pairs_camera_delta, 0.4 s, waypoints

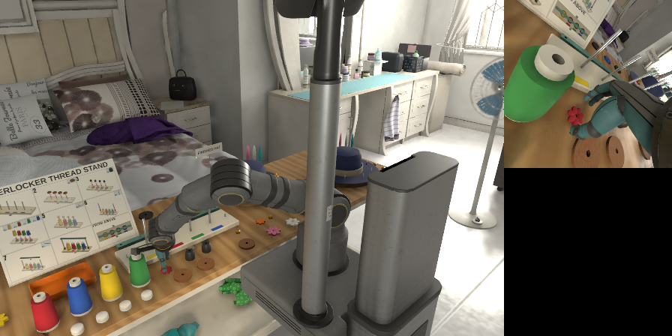R -275 300 1199, 3 91 41, -18 -40 90, 50, tips 13 8 104, 20 71 106, 5 71 105. Base. Camera 784, -2 -91 -40

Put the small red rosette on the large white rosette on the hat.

position x=+1 y=+20 z=+9 rotation rx=-0.1 ry=-0.2 rz=+0.4 grip=-1 thumb thumb_x=+0 thumb_y=+0 thumb_z=+0 index index_x=+0 index_y=+0 index_z=+0 middle middle_x=+0 middle_y=+0 middle_z=+0
